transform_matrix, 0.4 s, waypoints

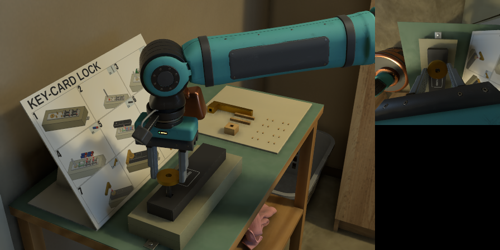R 690 355 127, 0 0 -100, 99 17 0, 47. Camera 321 1074 701, 36 -79 -50, -92 -40 -2
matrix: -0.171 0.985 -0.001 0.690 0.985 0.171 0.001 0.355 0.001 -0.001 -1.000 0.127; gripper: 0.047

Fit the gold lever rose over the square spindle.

matrix: -0.171 0.985 -0.004 0.690 0.985 0.171 0.011 0.355 0.012 -0.002 -1.000 0.115; gripper: 0.037
